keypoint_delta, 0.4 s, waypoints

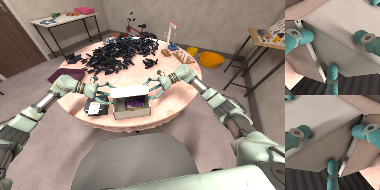R 30 451 430, -87 44 -22, 48 84 -24, 67, tips 0 -43 146, 36 18 146, -35 21 146. L -173 451 398, 90 43 7, 38 -85 38, 66, tips 0 42 146, 35 -18 146, -36 -21 146. Base. Head -8 48. Camera 579, 0 75 67, 100 0 0

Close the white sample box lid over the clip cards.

R510499485498498496500514532t500502500i507509501m499498500 L503506484503497497488515529t500499500i507489501m499501500 B500500500
